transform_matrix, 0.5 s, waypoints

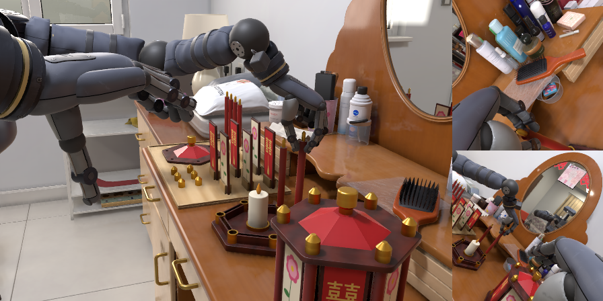R 401 -330 322, 33 37 -86, 58 64 50, 96, tips 15 -12 123, 21 106 124, 4 106 125, -13 107 122, -28 104 102. L 671 34 202, 1 1 -100, -99 14 -1, 7, tips 15 -35 124, 24 -56 125, 6 -58 125, -10 -43 56, -22 -42 51. Base. Camera 464 -749 462, 7 94 -32, 100 -7 1
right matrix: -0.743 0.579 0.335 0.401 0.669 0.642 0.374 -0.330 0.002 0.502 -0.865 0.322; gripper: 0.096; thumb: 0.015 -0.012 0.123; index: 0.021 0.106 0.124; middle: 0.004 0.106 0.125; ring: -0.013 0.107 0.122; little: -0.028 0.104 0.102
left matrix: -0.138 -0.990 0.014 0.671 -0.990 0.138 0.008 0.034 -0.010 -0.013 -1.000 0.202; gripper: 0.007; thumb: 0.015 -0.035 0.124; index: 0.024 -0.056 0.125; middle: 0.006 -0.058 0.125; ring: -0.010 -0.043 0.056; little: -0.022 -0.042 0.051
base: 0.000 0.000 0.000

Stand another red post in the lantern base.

left matrix: -0.138 -0.990 0.016 0.671 -0.990 0.138 0.007 0.035 -0.009 -0.015 -1.000 0.189; gripper: 0.000; thumb: 0.014 -0.045 0.121; index: 0.023 -0.052 0.124; middle: 0.006 -0.050 0.122; little: -0.021 -0.042 0.051
